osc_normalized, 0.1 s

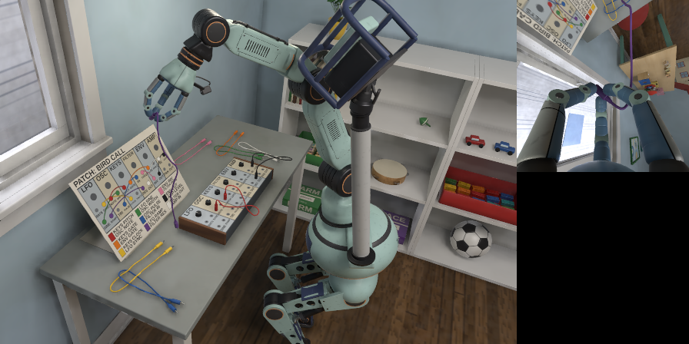R 500 287 1280, 50 32 -81, -22 95 24, 12, tips 0 -19 148, 12 2 146, -11 3 146. Base. Camera 166 1193 1787, 6 -81 -58, -99 -12 7

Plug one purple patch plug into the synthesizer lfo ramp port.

[-0.002, 0.005, -0.001, 0.000, 0.000, 0.000, 1.00, 0.000, 0.000, 0.000, 0.000, 0.000, 0.000, 0.000, 0.000, 0.000, 0.000, 0.000, 0.000]
